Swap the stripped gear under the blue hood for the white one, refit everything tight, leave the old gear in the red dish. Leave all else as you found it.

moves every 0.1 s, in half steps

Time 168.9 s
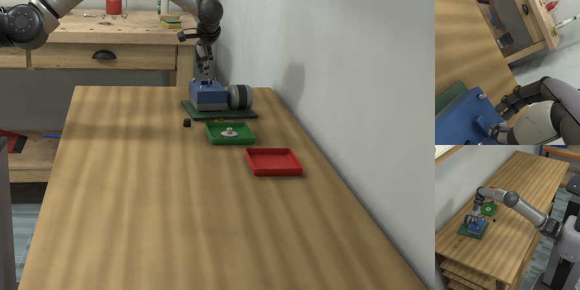C520 R494608705515599503475501597016t513525604i520553605m505553605r492534555e430536699

hold
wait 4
R500498500
hold
hold
hold
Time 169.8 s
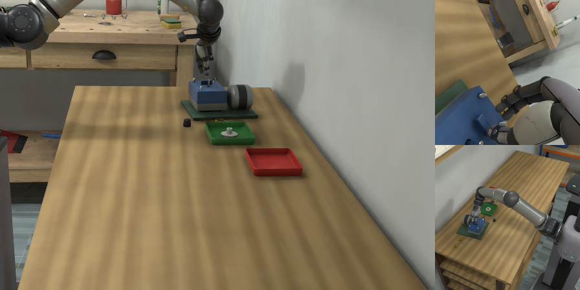C520 R494608705516599503475501597016t513525604i520553605m505553605r492534555e430537699

R496516499
R496532499
R496540499
R498534499
R496520499
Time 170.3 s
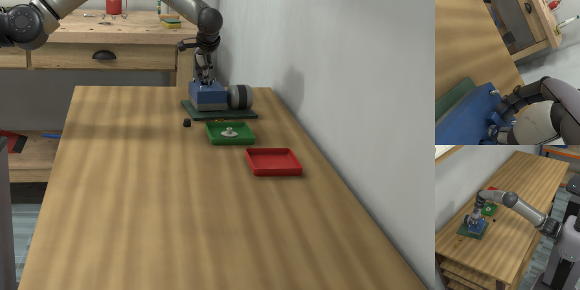C520 R494615704515599503475501597016t513525604i520553605m505553605r492534555e432538698

hold
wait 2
Ri500501500
Rt500504500i500497500m500496500
Rt500505500i500496500m500495500
Rm500495500
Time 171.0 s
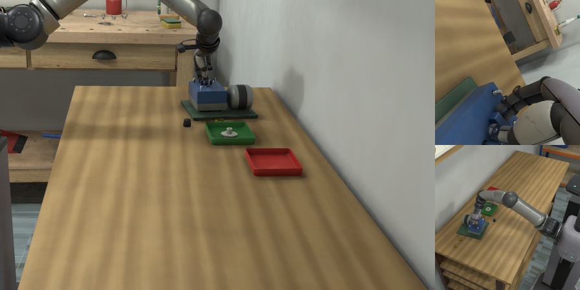C520 R494615704516599503475501597011t513527604i520551605m505551605r492534555e432539698

Rt500501500i500495500m500495500
Rt500502500i500499500m500499500
Rt501507498i499498499m500497498r500500499
Rt501512496i499497498m500495497r500500497
Rt501514495i499495498m499494497
hold
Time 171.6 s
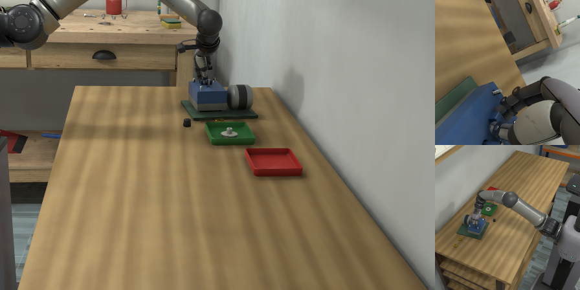C520 R494615704516599503475501597008t513529604i520550605m505549605r492534553e432539698

Ri499494498m499493497r500500498
Rr500500498
Rr500500498
hold
Rr500500498
hold
R498490501
R498482501r500501498
R498464501
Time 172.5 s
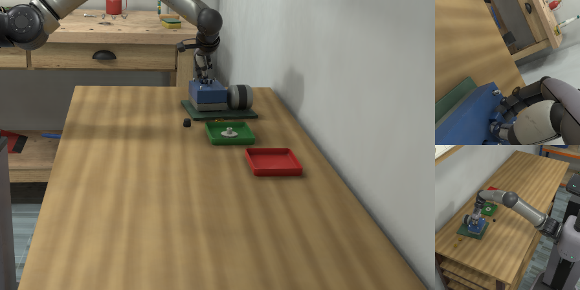C520 R494614704516599503475501597008t513529604i520549605m505549605r492534549e431538698

R498450499
R498438499e486484506
R498434499r500501499e485486508
R498438501e487492515
R498450501e490500518
